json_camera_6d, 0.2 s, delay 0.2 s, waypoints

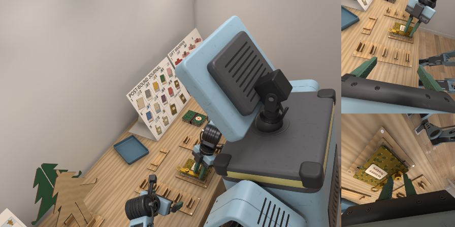R 124 267 1246, -23 87 45, 55 49 -67, 28. L -16 324 1063, 39 14 91, 88 25 -41, 110. Base. Camera 1056, -7 -77 -64
{"right": {"position": [0.124, 0.267, 1.246], "rotation": [0.803, -0.091, 0.589, 0.550, 0.492, -0.675], "gripper": 0.028}, "left": {"position": [-0.016, 0.324, 1.063], "rotation": [0.281, -0.959, 0.027, 0.878, 0.246, -0.410], "gripper": 0.110}, "base": [0.000, 0.000, 0.000]}

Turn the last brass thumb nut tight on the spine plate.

{"right": {"position": [0.127, 0.266, 1.248], "rotation": [0.754, -0.461, 0.468, 0.652, 0.437, -0.620], "gripper": 0.028}, "left": {"position": [-0.016, 0.324, 1.064], "rotation": [0.281, -0.959, 0.027, 0.878, 0.246, -0.409], "gripper": 0.110}, "base": [0.000, -0.001, 0.000]}
